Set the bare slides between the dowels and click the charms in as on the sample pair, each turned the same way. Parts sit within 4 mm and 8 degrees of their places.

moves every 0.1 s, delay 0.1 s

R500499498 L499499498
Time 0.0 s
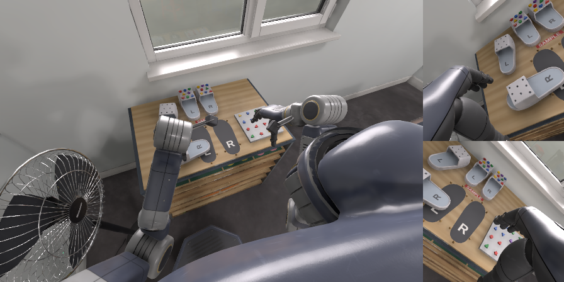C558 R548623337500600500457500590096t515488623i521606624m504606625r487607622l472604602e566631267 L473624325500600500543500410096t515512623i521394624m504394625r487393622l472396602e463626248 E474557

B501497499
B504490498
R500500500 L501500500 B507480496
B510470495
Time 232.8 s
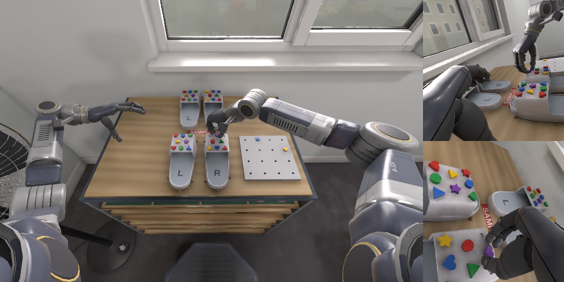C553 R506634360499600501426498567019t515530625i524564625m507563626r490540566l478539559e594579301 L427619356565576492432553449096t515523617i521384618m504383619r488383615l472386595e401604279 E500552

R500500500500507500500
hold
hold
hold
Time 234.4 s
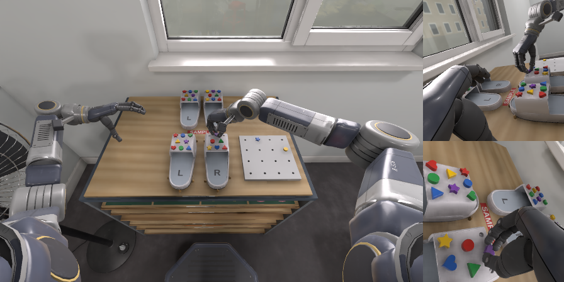C553 R506634360499600501425499566010t515534624i524560625m506558625r490541562l479539556e594578301 L427619356565576492432553449096t515523617i521384618m504383619r488383615l472386595e401604279 E500552

hold
hold
Rt500502500i500499500m500499500
Rt500501500i500500501m500499500
Rt500499500i500502500m500502500
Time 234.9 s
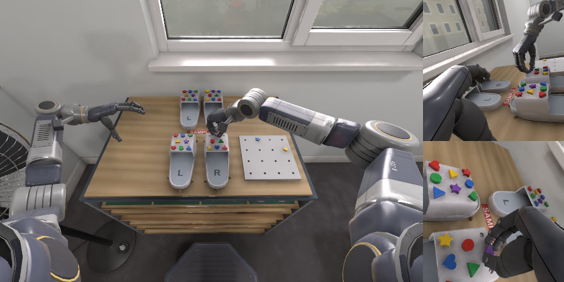C553 R506634360499600501424499565011t515533625i524560625m506558625r490541562l479539556e594578301 L427619356565576492432553449096t515523617i521384618m504383619r488383615l472386595e401604279 E500552

Rt500497500i500503500m500503500
Ri500503499
Rm500503500
Ri500500499m500503500r500500502l500500502
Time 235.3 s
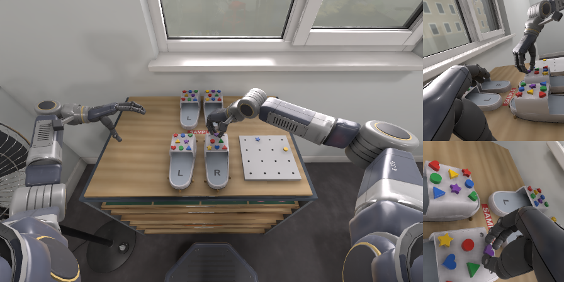C553 R506634360499600501424499565016t515531625i524563625m506561626r490541562l479539556e594578301 L427619356565576492432553449096t515523617i521384618m504383619r488383615l472386595e401604279 E500552

Ri500500501
Ri500500501
Rr500500502l500500502
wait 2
R501493499e501494501
R500487500
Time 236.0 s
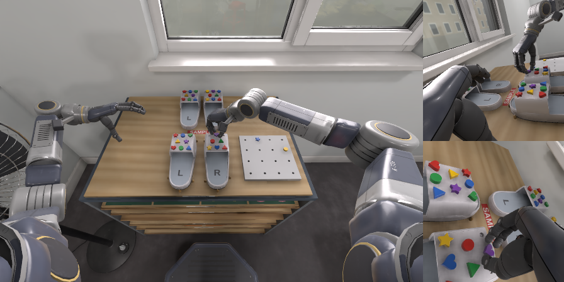C553 R506633360499600501424499565018t515530625i524564626m506563625r491540566l478539559e594578301 L427619356565576492432553449096t515523617i521384618m504383619r488383615l472386595e401604279 E500552

R494490505500504500500
R489498510500508500500
R492506508
R497512502
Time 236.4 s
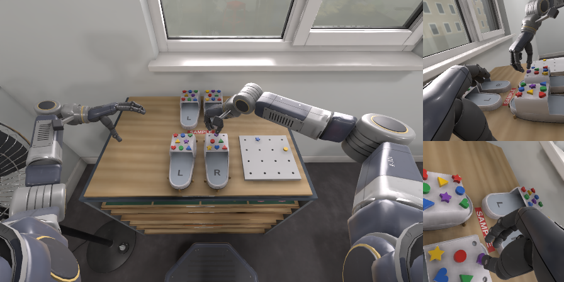C553 R503631363499600501429499570018t515530625i524564626m506563625r491540566l478539559e591575304 L427619356565576492432553449096t515523617i521384618m504383619r488383615l472386595e401604279 E500552

R500514499
R502517498
R502517499500500500500
hold
